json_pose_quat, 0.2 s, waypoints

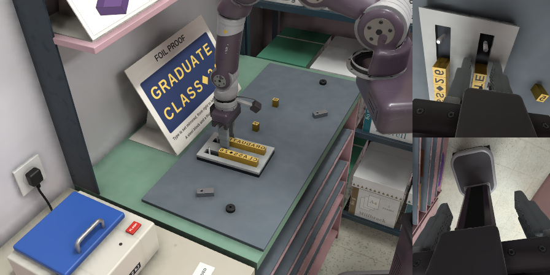R 237 -97 1153, 0 0 -100, 0 -100 0, 94. L 217 539 909, 0 1 -100, 89 -45 0, 30. Base. Camera -892 524 1783, 79 6 -61, 2 -100 -7
{"right": {"position": [0.237, -0.097, 1.153], "rotation": [0.001, 1.000, 0.000, -0.001], "gripper": 0.094}, "left": {"position": [0.217, 0.539, 0.909], "rotation": [0.002, -0.853, -0.522, -0.004], "gripper": 0.030}, "base": [0.000, 0.000, 0.000]}

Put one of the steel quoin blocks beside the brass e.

{"right": {"position": [0.237, -0.098, 1.153]}, "left": {"position": [0.212, 0.541, 0.926], "rotation": [0.002, -0.851, -0.526, -0.004]}}
